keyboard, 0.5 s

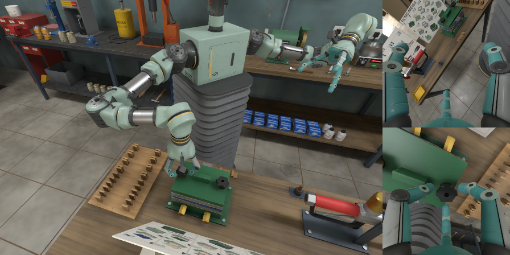R -32 584 441, 0 100 0, -91 0 41, 52, tips 0 -34 146, 29 17 146, -29 17 146. L 501 344 696, -61 61 -51, -64 0 77, 142, tips 0 82 147, 71 -41 147, -71 -41 147. Base. Camera 747, 0 66 75, 100 0 0

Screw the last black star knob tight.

R> f9 x24 thumb 0 13 0 index -12 -7 0 middle 11 -6 0
